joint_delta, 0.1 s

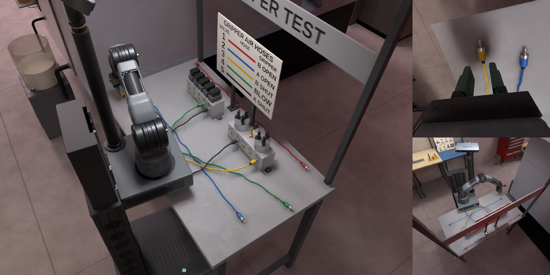R joints -89 54 77 3 39 -12, 66 583 70, -3 17 -98, 99 16 0, 32. Torso joints 583. Base. Camera -90 -847 1227, 27 61 -75, 91 -41 0

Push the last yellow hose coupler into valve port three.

R501505499500494502500 B500500500
